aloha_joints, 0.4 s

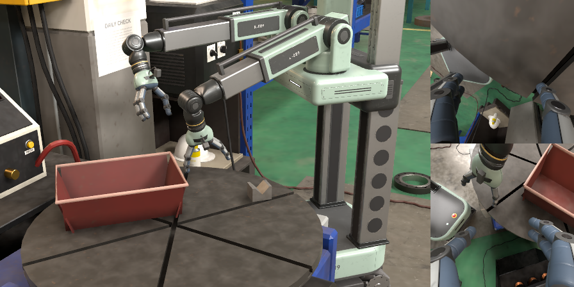R joints -17 88 249 31 -91 -20, 641 138 185, -20 47 -86, 82 56 12, 90, tips 0 -54 145, 12 53 147, -12 53 147. L joints 13 73 128 10 -90 165, 499 231 28, -24 -23 -94, 97 -3 -24, 126, tips 0 69 148, 12 -74 147, -12 -74 147. Torso joints 601. Camera 911 1861 739, -25 -90 -36, -96 27 -2
[0.226, 1.270, 0.128, 0.171, -1.568, 2.884, 1.00, 0.000, 0.069, 0.148, 0.012, -0.074, 0.147, -0.012, -0.074, 0.147, -0.291, 1.532, 0.249, 0.537, -1.592, -0.345, 0.71, 0.000, -0.054, 0.145, 0.012, 0.053, 0.147, -0.012, 0.053, 0.147, 0.601]

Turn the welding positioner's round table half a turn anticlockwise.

[0.207, 1.281, 0.150, 0.186, -1.577, 2.861, 1.00, 0.000, 0.093, 0.135, 0.012, -0.074, 0.147, -0.012, -0.074, 0.147, -0.291, 1.531, 0.250, 0.537, -1.592, -0.345, 0.71, 0.000, -0.054, 0.145, 0.012, 0.053, 0.147, -0.012, 0.053, 0.147, 0.601]
